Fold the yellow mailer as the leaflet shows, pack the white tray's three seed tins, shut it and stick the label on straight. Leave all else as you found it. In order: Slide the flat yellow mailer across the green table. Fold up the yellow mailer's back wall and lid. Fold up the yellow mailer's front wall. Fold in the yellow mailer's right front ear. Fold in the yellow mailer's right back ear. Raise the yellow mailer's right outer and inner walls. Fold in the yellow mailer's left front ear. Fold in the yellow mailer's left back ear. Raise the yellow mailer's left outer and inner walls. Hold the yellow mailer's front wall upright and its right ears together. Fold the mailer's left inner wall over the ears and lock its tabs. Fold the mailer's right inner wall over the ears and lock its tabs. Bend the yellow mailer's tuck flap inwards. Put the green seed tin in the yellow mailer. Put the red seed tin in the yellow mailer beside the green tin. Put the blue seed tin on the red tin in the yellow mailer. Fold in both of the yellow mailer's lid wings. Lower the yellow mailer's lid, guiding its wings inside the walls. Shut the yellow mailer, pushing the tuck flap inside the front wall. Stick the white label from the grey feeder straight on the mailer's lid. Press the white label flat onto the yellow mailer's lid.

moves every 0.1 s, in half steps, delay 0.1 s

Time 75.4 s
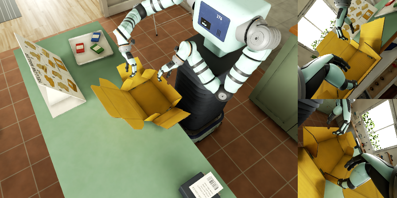C555 R470708436480595475560491420036t513516605i518564605m504565605e483679532 L517717437485598490583518554037t513485605i518436605m503435605e592711408

R492536492505502495500 L505526512493492511500
R494540492503502495500 L505528503493498511500e502494474
R493542494503500495500 L504528501493500511500
R495540495505500495500t500502500i500498500m500498500 L504526499493500511500t500498500i500501500m500502500
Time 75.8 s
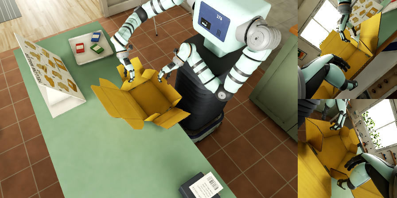C555 R467718434484596478559491420037t513515604i518564605m504565605e484682528 L517724438478596484579527555037t513485604i518436605m503436605e593710405

R499524494503500497500t500505500i500495500m500495500 L504514501496500507500t500495500i500504500m500505500
R506506493 L502502499
R515502497497500505500t500504500i500496500m500495500 L495494495506502491500t500495500i500504500m500505500
R524504502493500513500t500504500i500496500m500495500 L488488491513502480500t500496500i500504500m500505500
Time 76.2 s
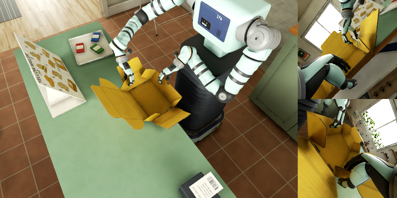C555 R468722433485596478559491420028t513519605i518559605m504560605e485684527 L516726437478596484579528555028t513481605i518440605m503440605e594710404

R526506504490500516500t500504500i500496500m500495500 L486486488516500477500t500496500i500504500m500505500
R523506506488500516500t500504500i500496500m500495500 L486486488516500477500t500496500i500504500m500505500e481498518
R521508505488500518500t500504500i500496500m500495500 L486488488515500479500t500501500i500504500m500505500
R521510505487500520500t500504500i500496500m500495500 L486490488515500481500i500504500m500505500
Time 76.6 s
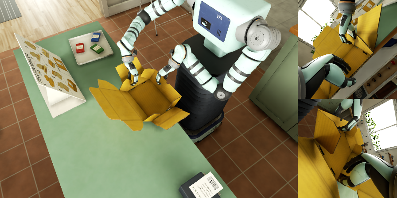C555 R472724434473591470560492421018t513523605i518555605m504554605e490689533 L513723435495600496582506557020t513478605i518444605m503446605e590710408

R519510505485500521500t500504500i500496500m500495500 L486492488512500482500i500504500m500505500
R517510506484500523500t500505500i500495500m500495500 L486494488512500482500i500504500m500505500
R515510506484500523500t500505500i500495500m500495500 L488494491512500484500i500504500m500505500
R513508505484500523500t500505500i500495500m500495500 L492494492510500486500i500504500m500505500
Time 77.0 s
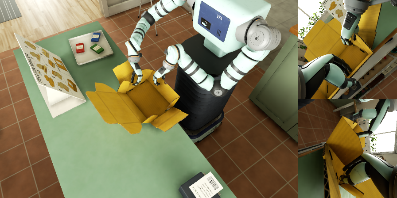C555 R475727435458581460562493422008t513528605i518550605m504548605e497695539 L510723433509599506582489557017t513480605i518449605m503452605e586709413

R511506505485500521500t500505500i500495500m500495500e540530520 L494496492509500488500i500504500m500505500e480490507
R511506505485500521500t500505500i500495500m500495500 L493496494509498490500t500499500i500504500m500505500e480488497
R509504504487500520500t500505500i500495500 L497496495506498491500i500504500e483490494
R508502502488500518500t500503499i500498499m500499499 L499496496503500495500i500505500m500502500
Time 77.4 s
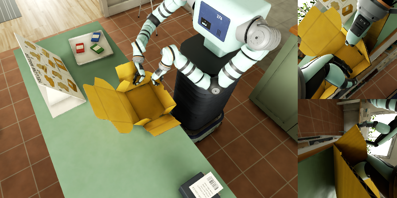C555 R477728435447569451563494422000t513534605i518544606m504542605e505700543 L509722432518598513580478556012t513481605i518453605m503458605e582707414

R504502501490500516500t500507498i499495498m500497499 L500498498503500497500i500505500e490494489
R504502501490502514500t501511496i499493497m500496498 L500498498t500493499i500501499m500501499e492492484
R504500499491502512500t500505499i500497499m500498500 L500500498500500498500t501489498i500502498m500502499e494492484
R504500499493500511500t501503499 Lm500502499e495494485
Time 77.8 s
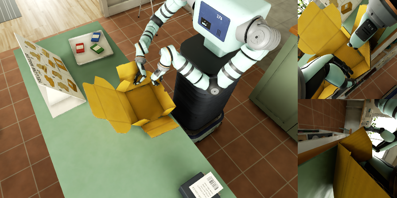C555 R477728436440559447563495422000t512536604i518543605m504541605e510703545 L509722432520597514579476556007t512478604i518458604m503459605e580706412

R504500499496500507500i500497499 Lt502491498i500502499m500503499
hold
hold
Rt500504499
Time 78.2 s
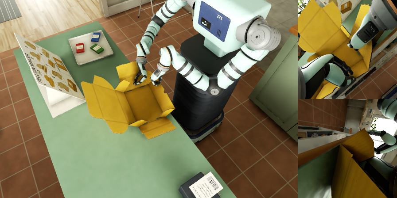C555 R477728436438557446563495423000t513535604i518543605m504541605e511703545 L509723432520597514579475556000t513472603i518459603m503462604e580705411

hold
hold
R502496499
R503496497
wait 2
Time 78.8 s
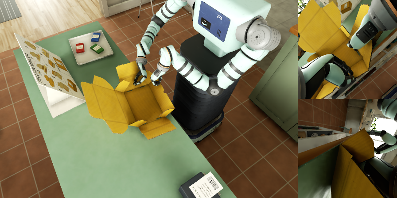C555 R477728435438557446563495423000t512535605i518543605m504541605e511703545 L509723432520597514579476556000t513471603i518459603m503462604e580705411

R503472497507504489500 L502484499e492494492
R501448496512508476500t500500499i500501500m500504500 L502468499500500502500t500501500i500496501m500495501e487488487
R498442500515510473500t500489500i500512501m499515501 L508464500499502506500t500509501i500485502m500484502e491488479
R497444503517512473500t500481500i500520500m500524502 L516468504496506509500t500516502i500479502m500476502e497490470
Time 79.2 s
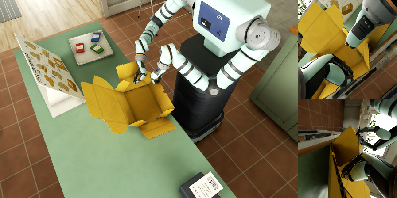C555 R477720435444569453558492419000t512534604i518545606m504545605e507702542 L509718432518597513580477556003t513472603i518455604m503457605e578704408

R499448506517512471500t500479500i499516500m500517500 L524472504493508513500t500515502i500480501m500482501e505492464
R496450507515510471500i500513499m500512499 L528474505489510518500t500510501i500487500m500486500e515496464
R495452511515510473500t500493500 L534476506486514523500e523500462
R495456513515510473500i500504500 L541480508485516527500e530498454
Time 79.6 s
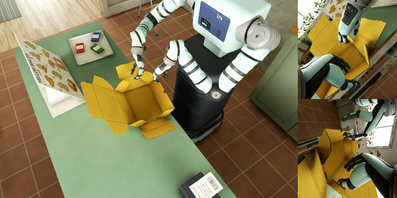C555 R476710438458584467549491413037t512514604i518564605m503564605e497695539 L514712433505600504586494550038t513486605i518435605m503437606e582703400

R492460515515510471500 L546484507483518529500m500498500
R492464515515508473500 L544486506485518529500
R496476509510504484500 L528490505491510519500
R500490502503502495500 L512496503
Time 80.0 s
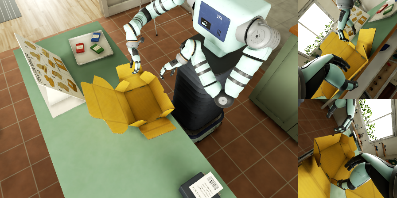C555 R475704441472594478542492410039t512513605i518565605m503565605e489687538 L522710434485599494590517539040t513487605i518435605m503435606e588701390

R502496500
hold
hold
hold
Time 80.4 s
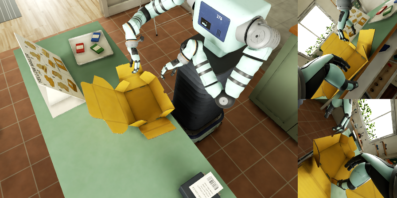C555 R475704441472594478542492410039t512513605i518565605m503565605e489686537 L522710434485599494590516539040t513487605i518435605m503435606e588702390

L503498497
L501498494
hold
hold
hold
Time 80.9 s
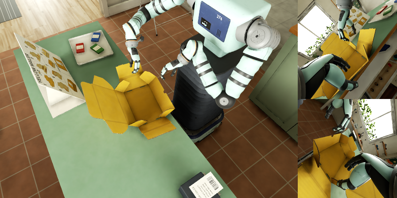C555 R475704441472594478542492410039t512513605i518565605m503565605e489687537 L522710434485599494591516539040t513487605i518435605m503435606e588701390

B503501500
B514503500
B526505499
B532507499
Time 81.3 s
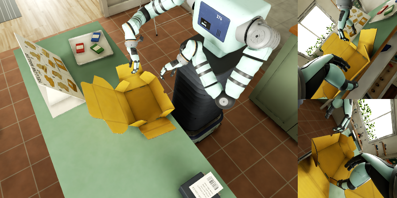C555 R472703438472593478542491410039t512513605i518565605m503565605e485687533 L519709430485599493590517539040t513487605i518435605m503435606e584701385

B527506499
B514503500
hold
hold
